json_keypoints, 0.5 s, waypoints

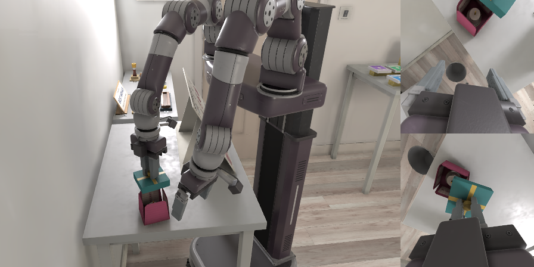R 445 130 117, 0 -1 -100, 53 -85 1, 19. L 391 305 118, 14 -26 -95, -89 -46 -1, 94. Base. Camera 636 896 663, -37 -80 -47, -91 41 1
{"right": {"points": [445.1, 130.5, 236.7, 434.9, 146.1, 116.6, 455.5, 113.3, 116.8]}, "left": {"points": [374.4, 336.6, 232.2, 340.7, 279.1, 117.4, 442.0, 331.4, 118.0]}, "base": [0.0, 0.0, 0.000]}

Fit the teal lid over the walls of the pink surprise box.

{"right": {"points": [458.1, 177.6, 235.2, 450.2, 194.8, 115.3, 466.3, 162.5, 115.0]}, "left": {"points": [374.5, 336.7, 232.2, 340.7, 279.1, 117.4, 442.0, 331.3, 117.9]}, "base": [0.1, 0.0, 0.000]}
